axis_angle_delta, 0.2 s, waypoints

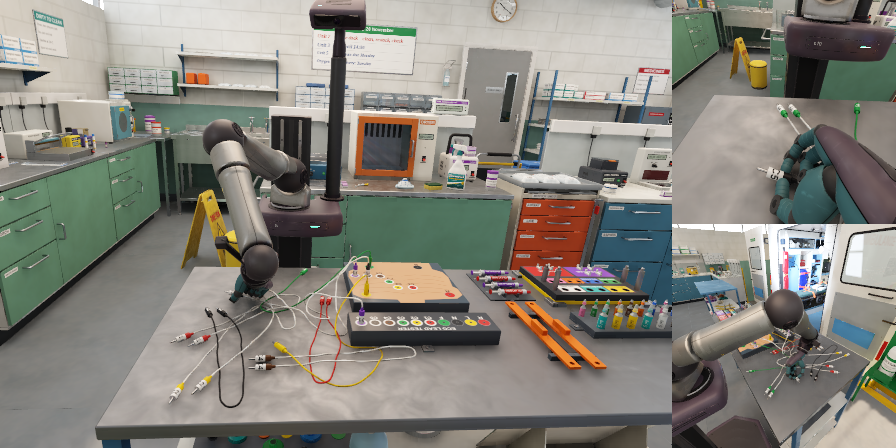R 436 -118 2, -20 -49 -85, -95 32 4, 0, tips 18 35 106, 20 55 108, 7 44 64, -9 41 57, -21 40 52. Base. Camera 1384 43 506, -95 9 -30, 7 100 5

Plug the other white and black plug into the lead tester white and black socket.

position: 0.3 0.6 3.8; rotation: -0.13 -0.59 -0.80 3.8; thumb: 0.1 0.8 -0.4; index: 0.1 -0.8 -0.5; middle: 0.0 0.1 -0.1; ring: -0.1 0.1 -0.1; little: 0.0 0.1 -0.1
base: 0.0 0.0 0.0
